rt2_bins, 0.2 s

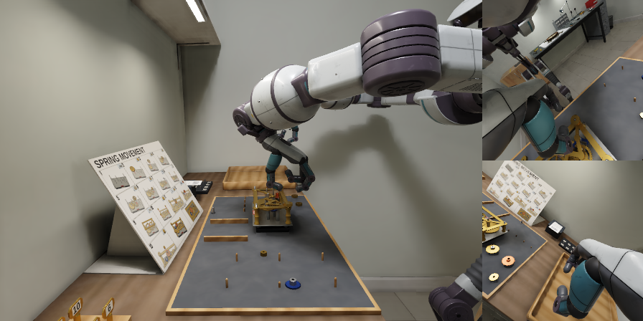R 638 -470 212, 0 0 -100, 100 9 0, 18, tips 24 31 133, 26 85 135, 9 54 93. L 680 21 126, 0 0 -100, 97 -25 0, 20, tips 24 -30 133, 26 -87 135, 9 -55 92. Base. Camera 794 851 357, 3 -99 -16, -100 -2 -3

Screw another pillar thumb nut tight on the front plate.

0 128 128 128 128 128 128 215 128 128 128 128 128 128 128 128 128 124 114 128 129 127 157 211 128 128 128 128 128 128 128 128 128 128 128 128
